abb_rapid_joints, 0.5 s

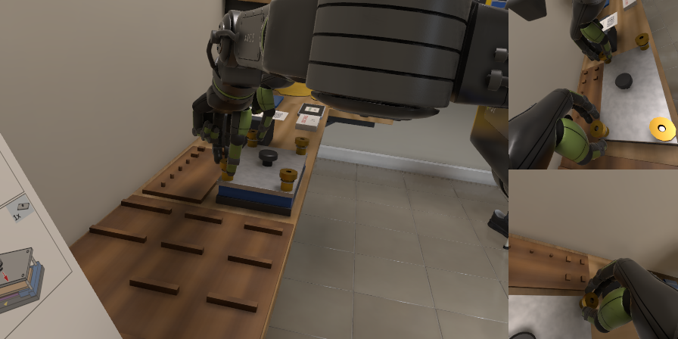R joints 90 37 -92 115 54 -99 105, 486 -147 72, 0 0 -100, 88 -48 0, 18, tips 14 27 124, 23 59 125, 6 61 125, -10 43 56, -22 42 51. L joints 96 37 -100 102 91 -46 4, 487 38 74, 0 0 -100, -47 88 0, 35, tips 15 -22 124, 24 -72 126, 6 -72 125, -10 -40 66, -21 -40 59. Torso joints 339. Base. Camera 330 717 327, 15 -92 -35, -98 -20 10
T_ROB_R: MoveAbsJ [90.2,36.5,-92.0,115.0,53.7,-99.0,104.8], vmax, fine, tool0;
T_ROB_R: g_MoveTo 17.8;
T_ROB_R: Set_thumb [14.1,27.3,124.0];
T_ROB_R: Set_index [23.2,59.4,125.2];
T_ROB_R: Set_middle [5.5,60.8,125.4];
T_ROB_R: Set_ring [-9.9,42.8,55.9];
T_ROB_R: Set_little [-22.0,42.1,50.6];
T_ROB_L: MoveAbsJ [96.4,36.5,-99.8,101.9,91.3,-45.9,3.6], vmax, fine, tool0;
T_ROB_L: g_MoveTo 35.3;
T_ROB_L: Set_thumb [15.2,-21.7,124.3];
T_ROB_L: Set_index [23.6,-72.1,125.6];
T_ROB_L: Set_middle [6.2,-72.0,125.1];
T_ROB_L: Set_ring [-10.2,-40.0,65.9];
T_ROB_L: Set_little [-21.3,-39.6,59.1];
Set_torso [339.5];
Set_base [0.0,0.0,0.0];

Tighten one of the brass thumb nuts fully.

T_ROB_R: MoveAbsJ [89.7,34.4,-91.4,113.1,54.7,-102.8,109.6], vmax, fine, tool0;
T_ROB_R: g_MoveTo 2.3;
T_ROB_R: Set_thumb [24.7,58.2,112.0];
T_ROB_R: Set_index [20.8,43.8,118.9];
T_ROB_R: Set_middle [5.5,45.3,117.3];
T_ROB_R: Set_ring [-10.1,43.0,55.8];
T_ROB_R: Set_little [-21.5,41.7,50.9];
T_ROB_L: Set_thumb [15.8,-21.9,124.1];
T_ROB_L: Set_index [24.0,-72.2,125.5];
T_ROB_L: Set_middle [6.3,-72.3,125.0];
T_ROB_L: Set_ring [-10.3,-40.7,65.3];
T_ROB_L: Set_little [-21.6,-39.6,58.4];
Set_base [0.1,0.0,0.0];
